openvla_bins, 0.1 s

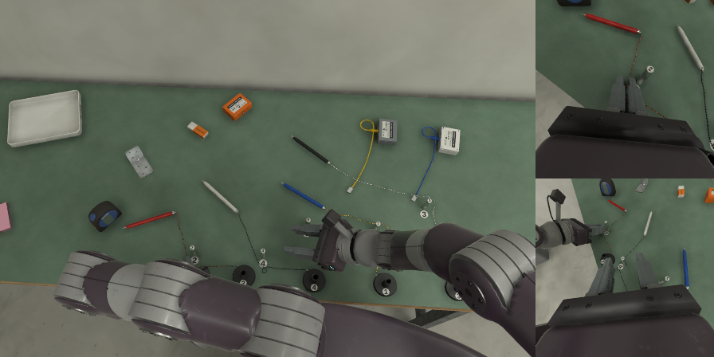R 59 133 947, -76 1 65, 33 -85 40, 40. L -198 209 1068, -33 -38 86, 90 -39 18, 8. Camera 1922, -2 -43 -90

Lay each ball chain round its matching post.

128 128 128 128 128 128 108 128 127 125 128 128 128 25
